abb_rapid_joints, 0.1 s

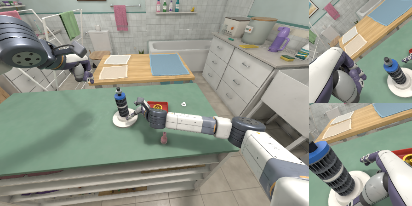R joints 61 26 -83 102 9 -53 134, 601 74 911, 27 77 -57, 94 -33 0, 96, tips 15 -12 123, 23 106 124, 6 107 125, -10 41 65, -22 40 58. L joints 113 59 -90 119 72 -72 59, 544 201 1144, 18 -7 -98, -98 10 -19, 0, tips 21 -44 80, 17 -48 124, 6 -43 74, -10 -40 67, -22 -39 59. Torso joints 669. Base. Camera 133 -7 1387, 73 -7 -68, -9 -100 0
T_ROB_R: MoveAbsJ [61.0,25.7,-82.6,102.5,8.6,-52.7,134.0], vmax, fine, tool0;
T_ROB_R: g_MoveTo 96.0;
T_ROB_R: Set_thumb [15.2,-12.0,123.1];
T_ROB_R: Set_index [23.5,105.8,124.3];
T_ROB_R: Set_middle [6.3,106.6,125.4];
T_ROB_R: Set_ring [-10.2,40.6,65.2];
T_ROB_R: Set_little [-21.9,39.7,58.2];
T_ROB_L: MoveAbsJ [113.1,59.2,-89.9,119.2,71.9,-72.4,59.2], vmax, fine, tool0;
T_ROB_L: g_MoveTo 0.0;
T_ROB_L: Set_thumb [20.7,-44.0,80.2];
T_ROB_L: Set_index [17.2,-47.6,124.4];
T_ROB_L: Set_middle [5.9,-43.4,74.2];
T_ROB_L: Set_ring [-9.7,-39.9,66.6];
T_ROB_L: Set_little [-22.5,-38.9,59.4];
Set_torso [669.3];
Set_base [0.0,0.0,0.0];

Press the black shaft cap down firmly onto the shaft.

T_ROB_R: MoveAbsJ [62.1,31.3,-82.0,108.2,11.0,-53.1,133.3], vmax, fine, tool0;
T_ROB_R: Set_thumb [15.2,-12.5,123.0];
T_ROB_R: Set_index [23.4,105.9,124.4];
T_ROB_R: Set_middle [6.3,106.8,125.3];
T_ROB_R: Set_ring [-10.2,40.6,65.9];
T_ROB_R: Set_little [-21.0,39.8,58.9];
T_ROB_L: MoveAbsJ [113.8,61.1,-89.5,120.4,73.2,-72.9,58.2], vmax, fine, tool0;
T_ROB_L: Set_thumb [20.6,-44.1,80.1];
T_ROB_L: Set_index [16.7,-46.7,124.5];
T_ROB_L: Set_middle [5.9,-43.4,74.1];
T_ROB_L: Set_ring [-9.9,-39.2,67.0];
T_ROB_L: Set_little [-22.4,-39.0,59.4];
Set_base [0.0,-0.1,0.0];
